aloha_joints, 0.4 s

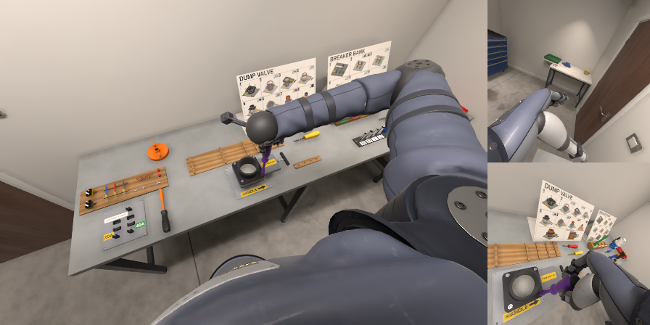R joints 82 50 -103 129 46 -102 129, 437 -238 1119, -2 0 -100, 67 -74 -1, 20, tips 15 28 124, 24 61 125, 5 66 125, -11 43 56, -22 42 51. L joints -1 139 22 138 -97 102 14, 399 404 1463, 74 40 -54, 48 -88 0, 96, tips 15 12 123, 21 -106 124, 4 -106 125, -13 -107 122, -28 -104 102. Torso joints 916. Base. Head -22 57. Camera 115 -26 1614, 50 -21 -84, -38 -92 0
[-0.021, 2.431, 0.384, 2.411, -1.687, 1.784, 0.241, 1.00, 0.015, 0.012, 0.123, 0.021, -0.106, 0.124, 0.004, -0.106, 0.125, -0.013, -0.107, 0.122, -0.028, -0.104, 0.102, 1.438, 0.879, -1.799, 2.257, 0.810, -1.788, 2.245, 0.21, 0.015, 0.028, 0.124, 0.024, 0.061, 0.125, 0.005, 0.066, 0.125, -0.011, 0.043, 0.056, -0.022, 0.042, 0.051, 0.916, 0.000, 0.000, 0.000, -0.390, 1.000]

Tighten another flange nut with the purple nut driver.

[-0.019, 2.428, 0.381, 2.410, -1.689, 1.784, 0.239, 1.00, 0.015, 0.012, 0.123, 0.021, -0.106, 0.124, 0.004, -0.106, 0.125, -0.013, -0.107, 0.122, -0.028, -0.104, 0.102, 1.544, 1.173, -1.947, 2.364, 0.615, -1.169, 1.467, 0.05, 0.017, 0.053, 0.115, 0.022, 0.050, 0.121, 0.005, 0.051, 0.119, -0.011, 0.044, 0.056, -0.021, 0.041, 0.052, 0.916, 0.000, 0.000, 0.000, -0.388, 0.998]
